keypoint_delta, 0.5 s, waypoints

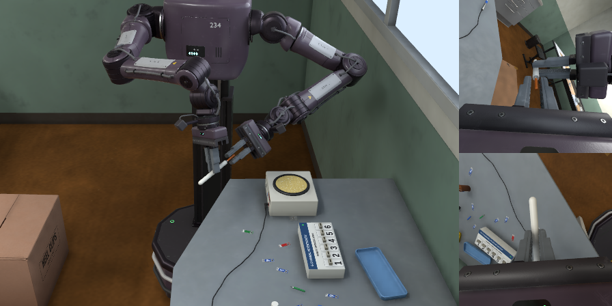R -32 839 1290, 13 94 -32, -61 33 72, 10. L 19 831 1338, -68 24 -69, -55 -79 27, 14. Base. Camera 1056, 1 52 85, 100 -2 0

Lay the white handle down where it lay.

R500500500493503507506496492 L501499500494532515503469485 B500500500
